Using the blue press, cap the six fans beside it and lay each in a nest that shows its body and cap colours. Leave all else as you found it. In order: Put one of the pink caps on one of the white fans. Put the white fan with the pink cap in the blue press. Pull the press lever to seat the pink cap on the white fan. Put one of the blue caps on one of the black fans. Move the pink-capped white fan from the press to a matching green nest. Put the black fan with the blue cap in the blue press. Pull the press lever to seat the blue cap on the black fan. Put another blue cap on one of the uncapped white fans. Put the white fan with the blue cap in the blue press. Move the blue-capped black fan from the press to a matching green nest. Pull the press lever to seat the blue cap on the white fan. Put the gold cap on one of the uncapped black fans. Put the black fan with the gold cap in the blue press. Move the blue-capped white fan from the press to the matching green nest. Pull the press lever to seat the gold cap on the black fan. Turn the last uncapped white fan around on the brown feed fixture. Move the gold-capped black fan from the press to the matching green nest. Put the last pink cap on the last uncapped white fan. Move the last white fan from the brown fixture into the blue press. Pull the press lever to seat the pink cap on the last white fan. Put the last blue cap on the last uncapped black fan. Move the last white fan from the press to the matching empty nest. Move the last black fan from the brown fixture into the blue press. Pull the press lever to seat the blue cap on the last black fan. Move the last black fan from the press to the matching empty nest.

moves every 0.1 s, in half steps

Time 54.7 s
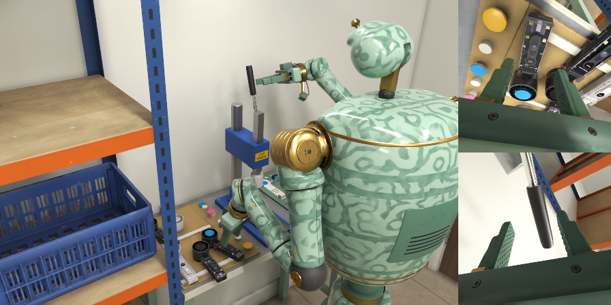C528 R525614601406511466529470409055e626648585 L502719516480597516437500422052e551687450

R493480492
hold
R500498500499500502500
hold
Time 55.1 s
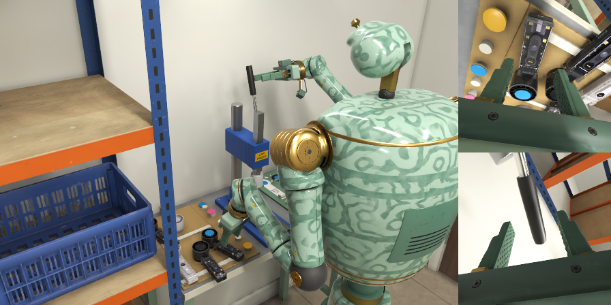C528 R524612600407508464533472410055e625647585 L502719516480597516437500422052e551687450

hold
L498512503
L495526506
L492538507500498500500
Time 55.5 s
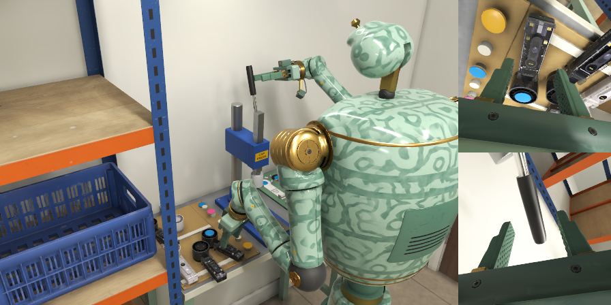C528 R524612600407507464533472410055e624648585 L501722516480597516437500422052e550687450

L491544506
L492542507
L492536507
L494528505e482498494
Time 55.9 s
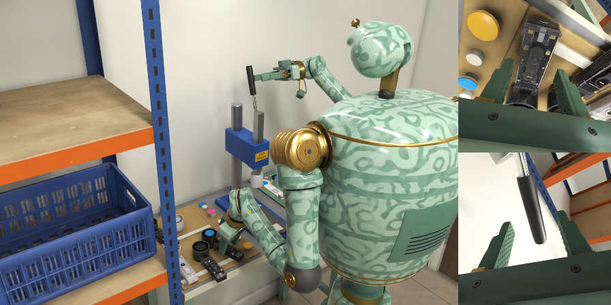C528 R524612600407507464533472410055e625648585 L499731518480597516438500422052e547687448

L495524504
hold
L500504500
hold
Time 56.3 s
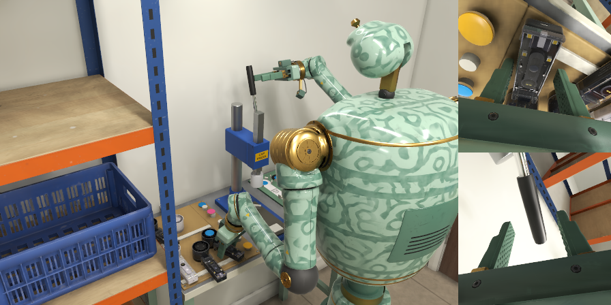C528 R524612600407507464533472410055e625648585 L499734518479597516438500422052e545687447

L500500500500500500478
hold
hold
hold
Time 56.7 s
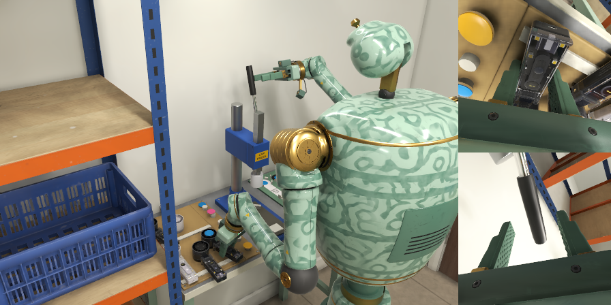C528 R524612600407507464533472410055e625648585 L499734518479597516438500422035e545687447

L501488498
L501472498500500500494
L505446504500502500500
L510420507
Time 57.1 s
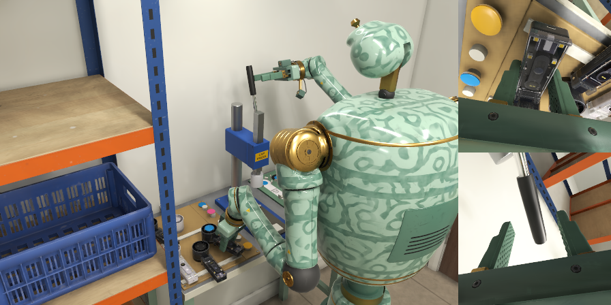C528 R524612600407507464533472410055e625648585 L499728518480597516437500422035e547688449

L531428522500510500500
L562468548500520500500
L582500567499528502500e511504525
L588510572500528500500e505504524
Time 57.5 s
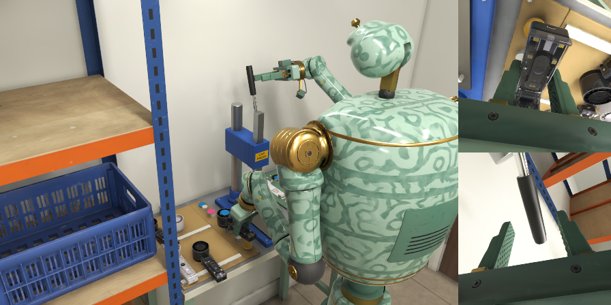C528 R524612600407507464533472410055e625648585 L513720530482597518426499433035e551689457

L577508561501524498500
L554506545501518498500
L531504525502512501500
L515500511
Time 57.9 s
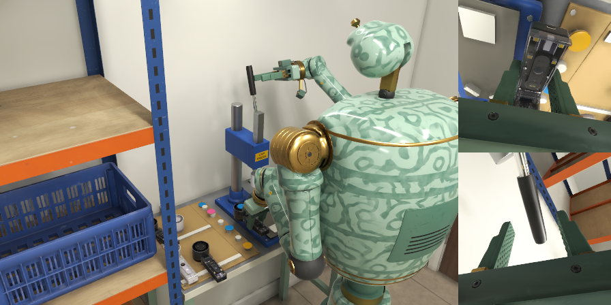C528 R524612600407507464533472410055e625648585 L523722538485597521419500442035e552690461

hold
hold
hold
L510498507e493502502
L524498518e493502510
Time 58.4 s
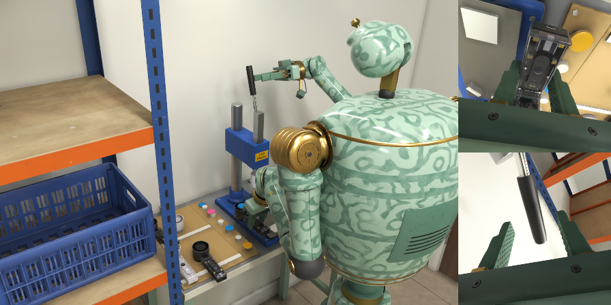C528 R524612600407507464533472410055e625648585 L524722539485597521419500442035e552690461

L545498533e489504522
L561500545501500498500e489504532
L557506544e494504532
L544514537e490502527
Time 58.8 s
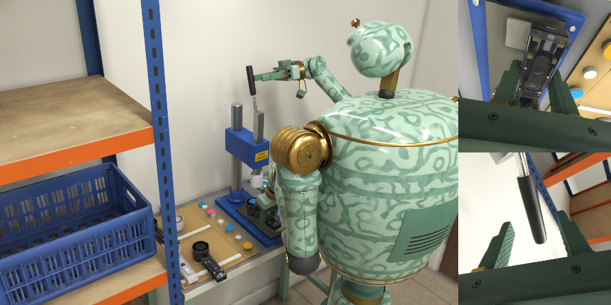C528 R524612600407507464533472410055e625648585 L534722547485597521419500442035e550691467

L522524524e481502516
L503528512e478502503
L496522505e483500500
L498512503e489500502
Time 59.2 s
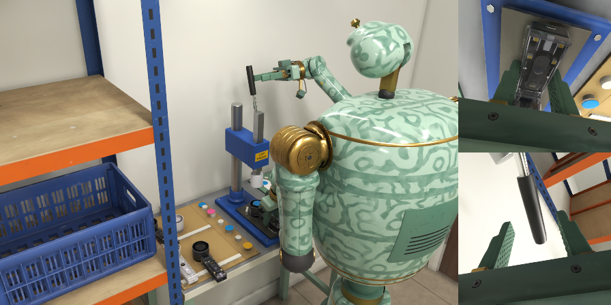C528 R524612600407507464533472410055e625648585 L537728551485597521419500442035e547691469

L499504502500500500500e494500501
L500502500498500499517
hold
hold
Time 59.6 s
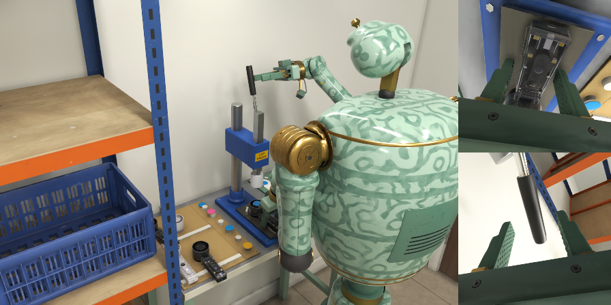C528 R524612600407507464533472410055e625648585 L537728551485597521419500442052e546691469

hold
L501496498
L501484496
L499466494500500500490
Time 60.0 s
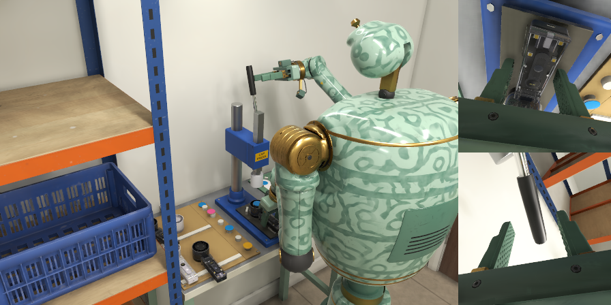C528 R524612600407507464533472410055e625648585 L537727551485597521419500442052e547691470

L488444486e514498508
L469434478498500499500e496500509
L439454468497500498500e479502502
L413482463494500498500e468502494
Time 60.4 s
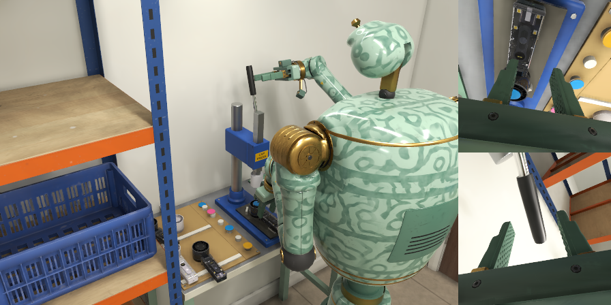C528 R525612600407507464533472410055e625648585 L530716547486597520419501442042e547691470

L400498464492502497500e462500494
L397502472492502497500e458500504
L404508499494500495500e441498523
L414510529495500496500e432496542
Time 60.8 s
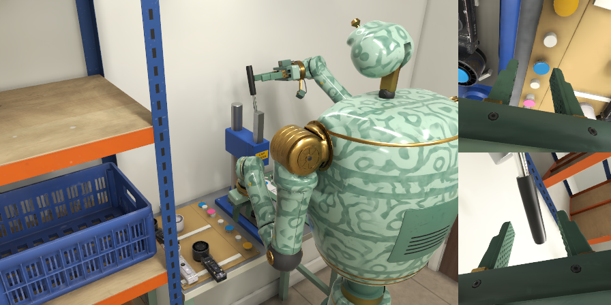C528 R524612600407507464533472410055e625648585 L511716541489598516418500443042e537691472

L437510538496500499500e445494544
L465506531496500499500e468494534
L488502516
L498500506
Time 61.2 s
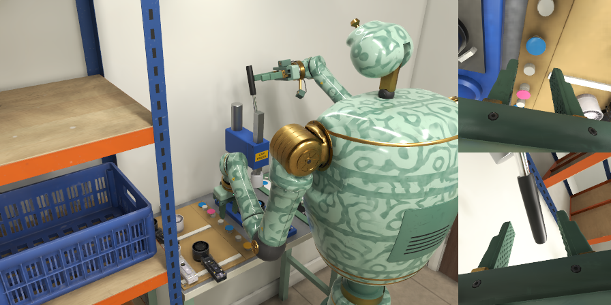C528 R524612600407507464533472410055e625648585 L500718548492599512418500443042e529690479

L500500500
hold
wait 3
L501500498
hold
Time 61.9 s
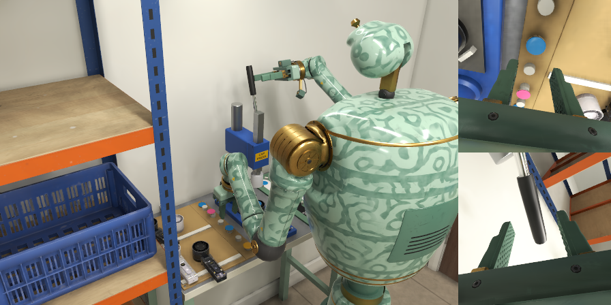C528 R524612600407507464533472410055e625648585 L500719548491599512418500443042e528690479

L503498500
hold
hold
R488500493 L501516498
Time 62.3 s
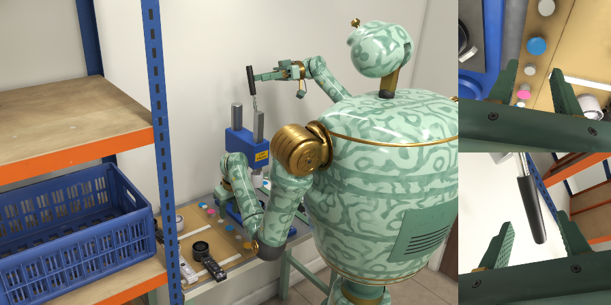C528 R524612600407507464533472410055e625648585 L500719548491599513418500443042e529690479

R471502489 L501534498
R453504480 L501550498
R442504475 L503558500
R449502478 L501550498
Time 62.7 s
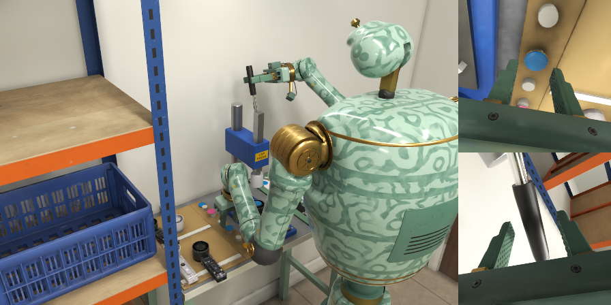C528 R514613596407507464533472410055e618646582 L501730548491599512418500443042e526689475

R463502486 L501532498
R483500493 L503514500
hold
R502500501500502500500
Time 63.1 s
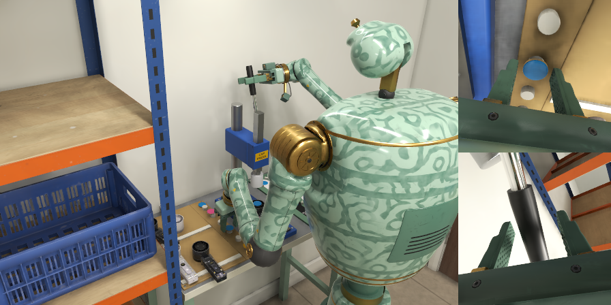C528 R511613595407507464533472410055e615645581 L501733548491599512418500443042e525689473

R502500501500502500465 L500498500
hold
hold
hold
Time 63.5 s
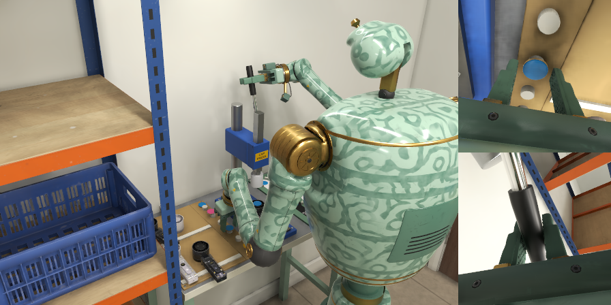C528 R511613595407507465532472410021e615645581 L501733548491599513418500443042e525689473

R502498497502500501497 L500498500500500500484
R507496490505500504500
R515492479512500507508
R527488460521500513500 L501500498
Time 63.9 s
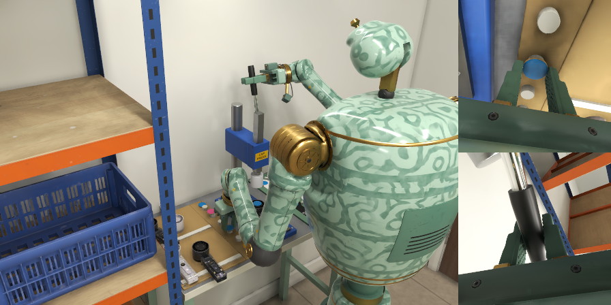C528 R512612592406506466532478408021e616647581 L500733548491599512418500443030e525689473

R539488444526498519500
R543490437529498521500e522554477 L501500498500500500495
R544496436532498521500 L501496498
R544502436532498521500 L501484498
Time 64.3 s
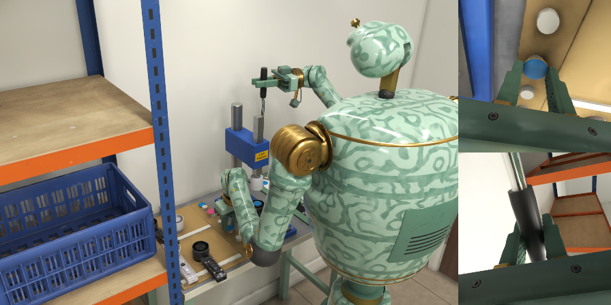C528 R521610579406499466534503406021e621657577 L501732548491599512418500443029e525689473

R546508434532498521500 L500464500
R546514434532500521500 L500436497
R544518436531500522500 L493416492
R542524439531498522500e525554452 L469422475
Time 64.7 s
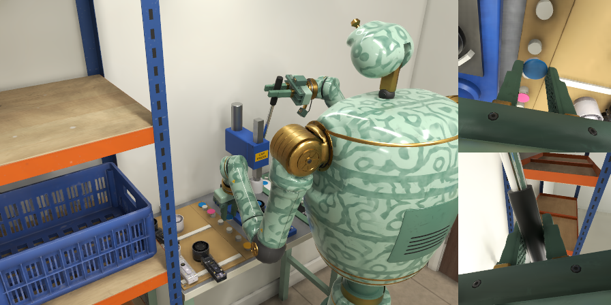C528 R531612566407491465531530410021e627668570 L499718547492599513418501443029e528690477

R541528441530498520500e526552447 L442442457
R540534442530498520500 L423468443
R540538442530498520500 L416486436
R539544444530500520500 L414494435
